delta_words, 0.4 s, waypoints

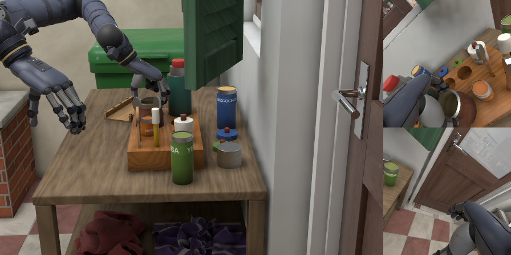R -268 348 975, 0 100 0, 96 0 -28, 87, tips 16 -4 124, 21 97 125, 4 98 125, -12 98 121, -28 98 106. L -126 469 1465, 1 100 2, -100 1 -2, 50, tips 15 -10 125, 24 -74 125, 6 -75 125, -10 -42 56, -22 -41 51. Base. Camera 1321, -1 35 94, 100 1 0

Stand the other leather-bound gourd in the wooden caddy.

R right 0 tipaway 0 open 1t500500500m500501500r500500500l500501500 L left 1 down 9 near 1 tipaway 0 close 15t502477497i498513497m499510498r500501501l501501501 B500500500
